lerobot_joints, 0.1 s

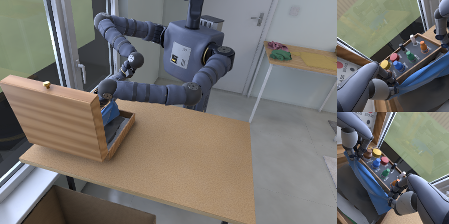R joints 105 18 -108 108 71 -96 135, 511 -62 961, 5 5 -100, 72 -70 0, 0, tips 16 43 122, 21 57 125, 5 60 124, -12 56 121, -28 58 109. L joints 81 15 -74 56 93 -63 -27, 670 10 948, -3 -1 -100, -45 89 0, 0, tips 15 -40 126, 22 -53 126, 4 -51 125, -12 -47 122, -27 -49 110. Torso joints 660. Base. Camera 1034 737 1569, -62 -53 -58, -69 72 9
{"right_j1.pos": 105.4, "right_j2.pos": 17.6, "right_j3.pos": -107.7, "right_j4.pos": 108.4, "right_j5.pos": 70.8, "right_j6.pos": -96.5, "right_j7.pos": 135.3, "right_grip.pos": 0, "right_thumb_x.pos": 16.0, "right_thumb_y.pos": 43.0, "right_thumb_z.pos": 122.0, "right_index_x.pos": 20.8, "right_index_y.pos": 56.7, "right_index_z.pos": 124.7, "right_middle_x.pos": 4.5, "right_middle_y.pos": 59.6, "right_middle_z.pos": 123.8, "right_ring_x.pos": -12.3, "right_ring_y.pos": 55.7, "right_ring_z.pos": 121.4, "right_little_x.pos": -27.7, "right_little_y.pos": 57.6, "right_little_z.pos": 109.1, "left_j1.pos": 80.9, "left_j2.pos": 15.1, "left_j3.pos": -74.1, "left_j4.pos": 56.1, "left_j5.pos": 92.9, "left_j6.pos": -63.5, "left_j7.pos": -27.1, "left_grip.pos": 0, "left_thumb_x.pos": 15.3, "left_thumb_y.pos": -39.6, "left_thumb_z.pos": 125.5, "left_index_x.pos": 21.7, "left_index_y.pos": -53.0, "left_index_z.pos": 126.5, "left_middle_x.pos": 3.6, "left_middle_y.pos": -50.9, "left_middle_z.pos": 125.5, "left_ring_x.pos": -12.4, "left_ring_y.pos": -47.1, "left_ring_z.pos": 121.6, "left_little_x.pos": -27.2, "left_little_y.pos": -48.9, "left_little_z.pos": 109.6, "t1.pos": 660.3, "forward.pos": 0.0, "left.pos": 0.0, "turn_left.pos": 0.0}

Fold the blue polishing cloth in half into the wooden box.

{"right_j1.pos": 105.4, "right_j2.pos": 17.6, "right_j3.pos": -107.7, "right_j4.pos": 108.4, "right_j5.pos": 70.8, "right_j6.pos": -96.5, "right_j7.pos": 135.2, "right_grip.pos": 0, "right_thumb_x.pos": 16.9, "right_thumb_y.pos": 49.7, "right_thumb_z.pos": 119.4, "right_index_x.pos": 20.2, "right_index_y.pos": 51.3, "right_index_z.pos": 122.8, "right_middle_x.pos": 4.5, "right_middle_y.pos": 59.3, "right_middle_z.pos": 123.7, "right_ring_x.pos": -12.3, "right_ring_y.pos": 56.4, "right_ring_z.pos": 121.4, "right_little_x.pos": -27.6, "right_little_y.pos": 58.1, "right_little_z.pos": 109.2, "left_j1.pos": 80.8, "left_j2.pos": 15.0, "left_j3.pos": -74.1, "left_j4.pos": 56.1, "left_j5.pos": 92.9, "left_j6.pos": -63.5, "left_j7.pos": -27.2, "left_grip.pos": 0, "left_thumb_x.pos": 17.1, "left_thumb_y.pos": -58.3, "left_thumb_z.pos": 118.9, "left_index_x.pos": 20.2, "left_index_y.pos": -41.6, "left_index_z.pos": 122.3, "left_middle_x.pos": 4.0, "left_middle_y.pos": -46.7, "left_middle_z.pos": 123.6, "left_ring_x.pos": -12.4, "left_ring_y.pos": -47.7, "left_ring_z.pos": 121.6, "left_little_x.pos": -27.1, "left_little_y.pos": -48.8, "left_little_z.pos": 109.5, "t1.pos": 660.3, "forward.pos": 0.0, "left.pos": 0.0, "turn_left.pos": 0.0}
